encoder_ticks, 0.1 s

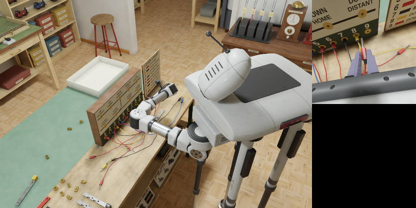R joints 49 91 97 101 139 86 -97, 247 -645 958, 39 -63 -67, -84 -53 1, 14. Torso joints 676. Base. Camera 716 709 2157, -26 -71 -66, -93 37 -3
2604,3078,3156,3196,3627,3028,941,14,676,0,0,2048

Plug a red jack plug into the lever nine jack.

2679,3031,3173,3054,3634,3007,935,0,676,0,0,2048
